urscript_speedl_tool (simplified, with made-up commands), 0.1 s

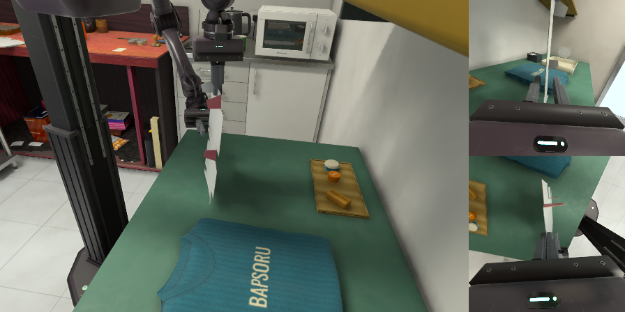R -32 245 687, 0 100 0, -98 0 -20, 0. L -58 396 753, 27 -1 -96, -96 -7 -26, 23. Base. Camera 568, 2 53 84, 100 -4 0

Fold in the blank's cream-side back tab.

right: speedl(in_tool([0.000, 0.000, 0.000, 0.00, 0.00, 0.00]), a=5)
right: rq_move(255)
left: speedl(in_tool([0.000, 0.000, 0.000, 0.00, 0.00, 0.00]), a=5)
left: rq_move(248)
set_base([0.000, 0.000, 0.00])
